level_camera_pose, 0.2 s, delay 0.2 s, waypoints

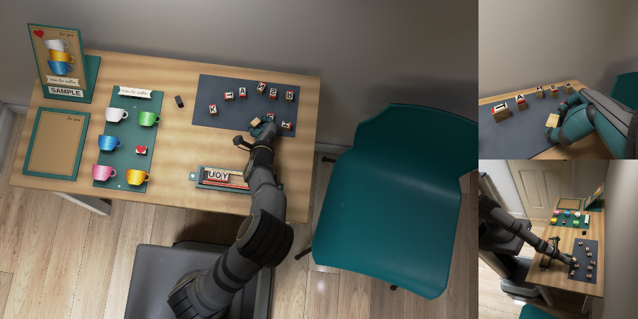R 57 1240 423, -42 72 56, 80 0 60, 11, tips 13 22 104, 13 56 105, 5 36 60. Base. Camera 2068, 1 97 25, 100 -1 0
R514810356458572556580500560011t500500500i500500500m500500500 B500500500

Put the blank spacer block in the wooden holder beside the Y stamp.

R514805356459572556581500559000t501513496i502486496m500500497
